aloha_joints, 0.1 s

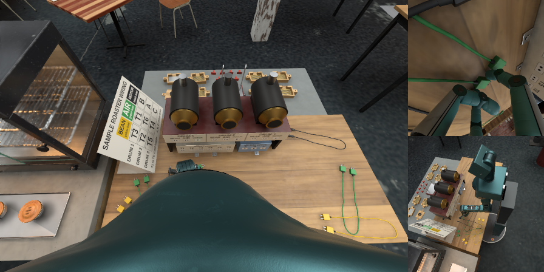R joints -13 -11 103 7 -95 72, 338 -1 9, 28 -46 -84, 46 -71 53, 42, tips 0 30 106, 26 15 152, -25 14 153. Torso joints 835. Base. Head -3 60. Camera 96 -3 852, 50 -2 -87, -5 -100 0
[-0.234, -0.193, 1.799, 0.124, -1.657, 1.249, 0.28, 0.000, 0.030, 0.106, 0.026, 0.015, 0.152, -0.025, 0.014, 0.153, 0.835, 0.000, 0.000, 0.000, -0.050, 1.052]

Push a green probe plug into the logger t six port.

[-0.234, -0.193, 1.799, 0.124, -1.658, 1.249, 0.19, 0.000, 0.029, 0.106, 0.014, 0.008, 0.150, -0.013, 0.008, 0.150, 0.835, 0.000, 0.000, 0.000, -0.049, 1.052]
